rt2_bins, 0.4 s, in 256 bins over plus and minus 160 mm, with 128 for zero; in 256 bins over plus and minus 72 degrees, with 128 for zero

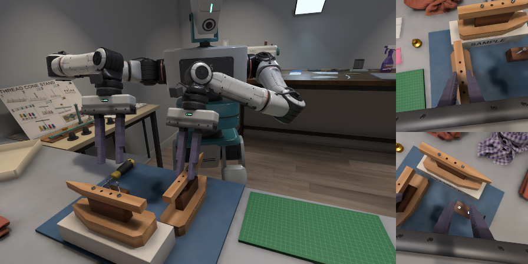R 486 -279 155, 39 -3 -92, -9 -100 0, 38. L 514 -83 115, 41 -18 -89, -40 -92 0, 21. Camera 982 -40 422, -92 -1 -38, 1 100 -6

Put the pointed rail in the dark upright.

0 128 128 128 128 128 128 179 128 128 120 128 128 128 254
